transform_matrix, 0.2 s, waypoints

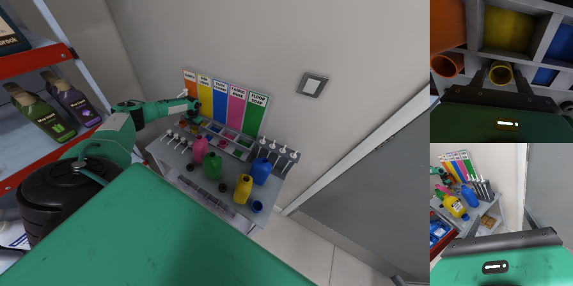R 367 -383 253, 79 54 -30, 56 -83 0, 100. L 649 548 30, 0 0 -100, -2 -100 0, 62. Base. Camera 118 42 738, 54 35 -76, 55 -84 0
right matrix: 0.250 0.564 0.787 0.367 0.166 -0.825 0.539 -0.383 0.954 -0.004 -0.300 0.253; gripper: 0.100
left matrix: 1.000 -0.018 -0.002 0.649 -0.018 -1.000 -0.001 0.548 -0.002 0.001 -1.000 0.030; gripper: 0.062
base: 0.000 0.000 0.000

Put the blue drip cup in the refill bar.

right matrix: 0.250 0.564 0.787 0.367 0.166 -0.826 0.540 -0.383 0.954 -0.005 -0.300 0.253
left matrix: 1.000 -0.018 0.000 0.650 -0.018 -1.000 -0.001 0.549 0.001 0.001 -1.000 0.033
